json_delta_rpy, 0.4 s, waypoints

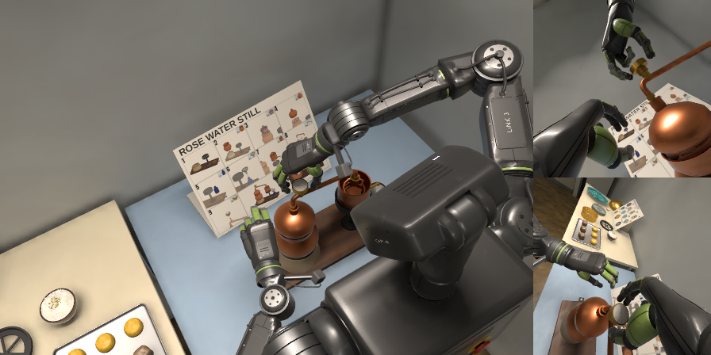R 420 -10 326, 1 0 -100, 49 87 1, 46, tips 15 16 125, 24 76 125, 7 77 125, -10 40 66, -22 40 59. L 439 96 231, 80 -20 -57, -54 18 -82, 32, tips 15 -24 125, 23 -70 125, 6 -70 125, -10 -40 66, -21 -39 59. Base. Camera -156 312 1274, 54 -23 -81, -49 -87 -9

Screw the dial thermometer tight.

{"right": {"position": {"x": 0.7, "y": -0.6, "z": -0.1}, "rotation": {"roll": 0.1, "pitch": 0.0, "yaw": 36.4}, "thumb": {"thumb_x": 0.1, "thumb_y": 0.1, "thumb_z": 0.0}, "index": {"index_x": -0.1, "index_y": 0.0, "index_z": -0.1}, "middle": {"middle_x": 0.0, "middle_y": 0.5, "middle_z": -0.1}, "ring": {"ring_x": 0.0, "ring_y": 0.0, "ring_z": -0.7}, "little": {"little_x": 1.0, "little_y": -1.0, "little_z": 0.7}}, "left": {"position": {"x": 0.1, "y": -0.3, "z": 0.0}, "thumb": {"thumb_x": 0.0, "thumb_y": 0.6, "thumb_z": -0.6}, "index": {"index_x": 0.0, "index_y": -0.4, "index_z": 0.0}, "ring": {"ring_x": -0.1, "ring_y": 0.2, "ring_z": -0.7}, "little": {"little_x": 0.2, "little_y": 0.1, "little_z": -0.1}}, "base": {"forward": 0.0, "left": -0.1, "turn_left": 0.0}}
